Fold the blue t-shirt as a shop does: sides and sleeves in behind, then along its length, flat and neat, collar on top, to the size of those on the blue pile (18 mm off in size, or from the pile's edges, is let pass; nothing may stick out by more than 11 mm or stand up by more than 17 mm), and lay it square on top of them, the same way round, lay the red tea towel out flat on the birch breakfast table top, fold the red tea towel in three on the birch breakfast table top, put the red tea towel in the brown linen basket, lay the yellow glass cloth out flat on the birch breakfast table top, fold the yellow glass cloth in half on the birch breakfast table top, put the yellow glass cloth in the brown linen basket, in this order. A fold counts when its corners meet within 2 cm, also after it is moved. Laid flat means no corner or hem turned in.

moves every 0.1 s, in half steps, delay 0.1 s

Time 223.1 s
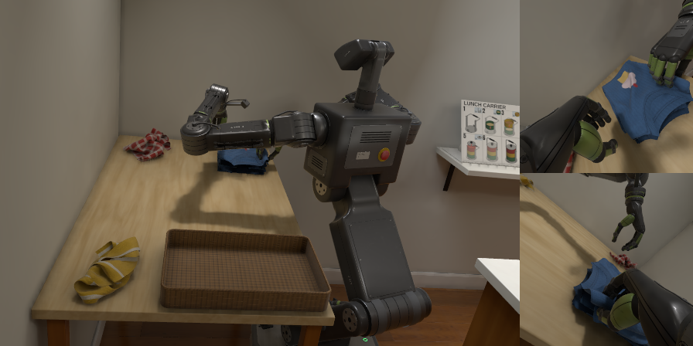C523 R530672701466594494407466484016t515532624i521562625m504564625r488559622l472561609e632596721 L483651687500600500498500400032t515476624i521430625m504430625r487430622l472428609e470622590

R508500501t500485500i501514500m500513500r500515500l498516501
R508500501t500483500i500516500m500513500r501519500l500517500
R508498501m500512500r500514500l501514499
R508498501r500509500l502508499
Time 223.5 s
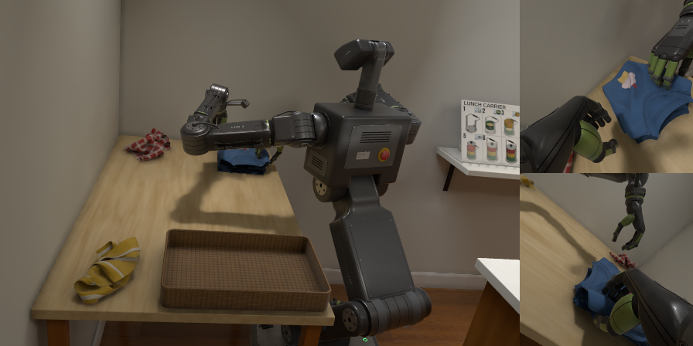C523 R531672701466594494407466484044t515517624i521577626m504576625r488575622l471577610e633597721 L483651687500600500498500400032t515476624i521430625m504430625r487430622l472428609e470622590

R508498501m500503500
R508498499
R508500499
R508500501
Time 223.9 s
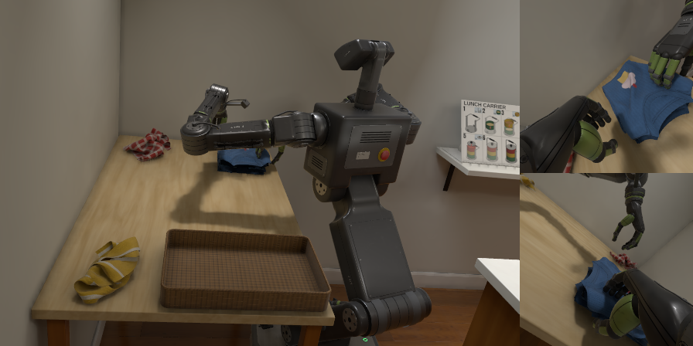C523 R532672701466594494407466484052t515513624i521580626m504580625r487581622l473583609e634597721 L483651687500600500498500400032t515476624i521430625m504430625r487430622l472428609e470622590

R508498501
R508498499
R508498499
hold
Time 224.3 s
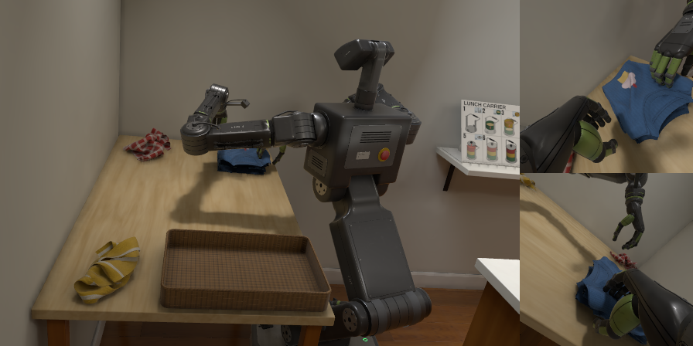C523 R533672701466594494407466484052t515513624i521580626m504580625r487581622l473583609e635597721 L483651687500600500498500400032t515476624i521430625m504430625r487430622l472428609e470622590

hold
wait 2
R510486501
R522474501
R538466500499504504500
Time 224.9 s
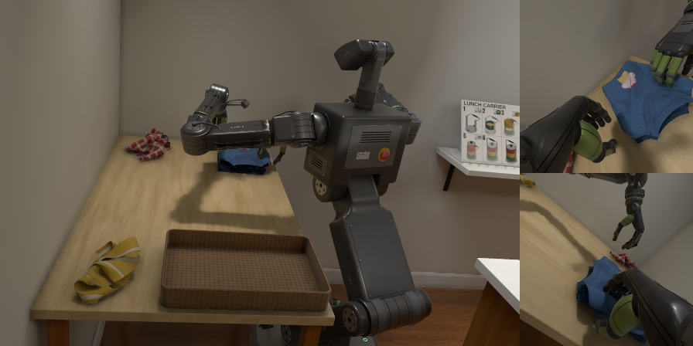C523 R534672701467594494407466484052t515513624i521580626m504580625r487581622l473583609e636596721 L483651687500600500498500400032t515476624i521430625m504430625r487430622l472428609e470622590

R550466497497508508500e578516507
R549474493498510514500e590554507
R543486490498512516500
R532492487498512516500
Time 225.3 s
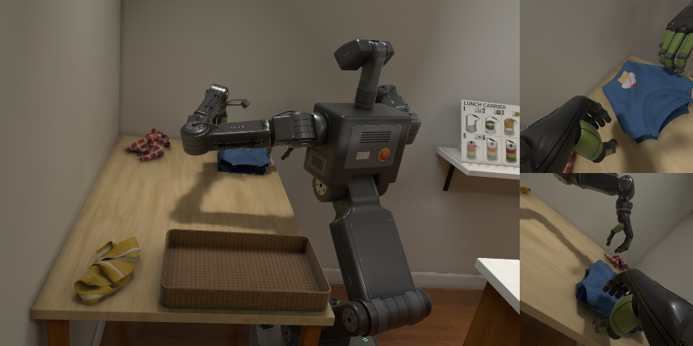C523 R543665701461592495409460489052t515513624i521580626m504580625r487581622l473583609e651599722 L483651687500600500498500400032t515476624i521430625m504430625r487430622l472428609e470622590

R525496490500510514500
R517498493499508510500e537560489
R511498494499506506500e525544490
R508498497
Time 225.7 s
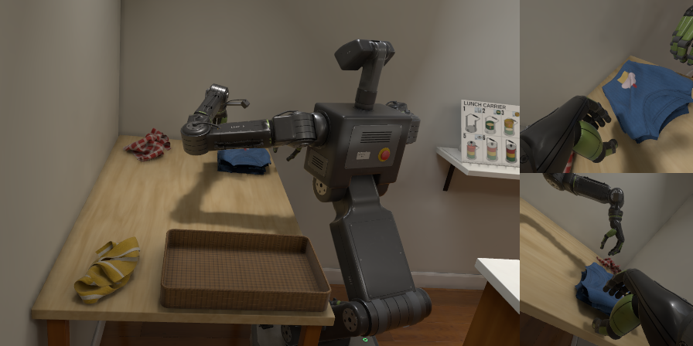C523 R548664699451587498413451496052t515513624i521580626m504580625r487581622l473583609e663614720 L483651687500600500498500400032t515476624i521430625m504430625r487430622l472428609e470622590

hold
hold
hold
R502500498
L502492500
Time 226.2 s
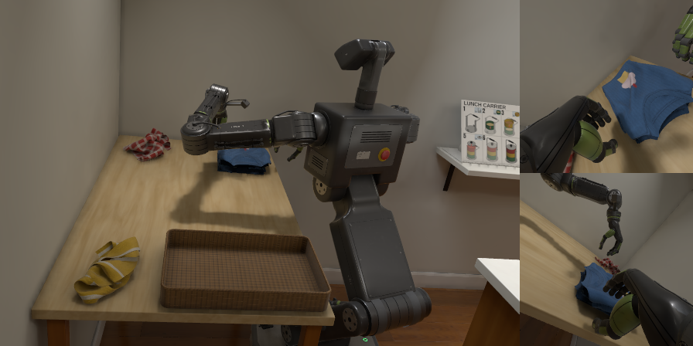C523 R549664699450587498413450497052t515513624i521580626m504580625r487581622l473583609e665617720 L483651687500600500498500400032t515476624i521430625m504430625r487430622l472428609e470622590

Re500504498 L502484500e500488502
Re501502496 L502474500e500478502
Re499498496 L502470500e500470500
Re499498494 L504468499e500468502
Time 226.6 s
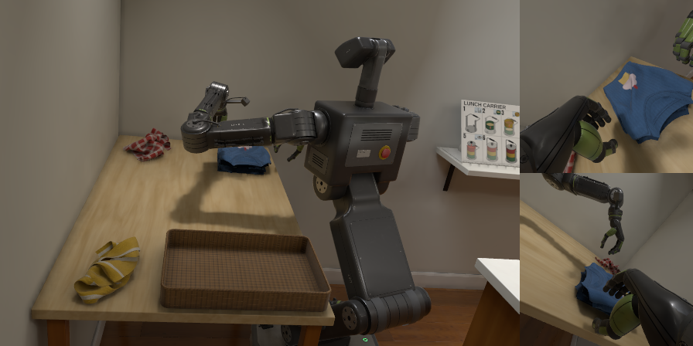C523 R548664699450587498413450497052t515513624i521580626m504580625r487581622l473583609e665617719 L483648687500600500498500400032t515476624i521430625m504430625r487430622l472428609e470620591

Re501498492 L504462497e500464502
Re501498490 L502458498e500460502
Re502500488 L502458498e500458502
R504500497e502500488 L502456500e500458502
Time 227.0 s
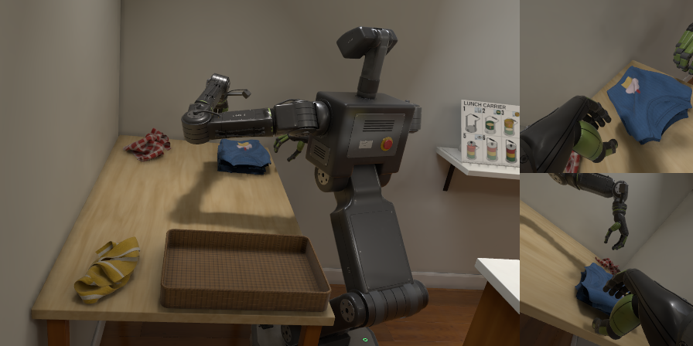C523 R548664699450587498413450497052t515513624i521580626m504580625r487581622l473583609e665616718 L483641687500600500498500400032t515476624i521430625m504430625r487430622l472428609e470612590

Re502500486 L504456499e500460502
Re500498486 L504460499e500462502
Re500496488 L504464499e500464502
Re501496490 L502468498e500470502
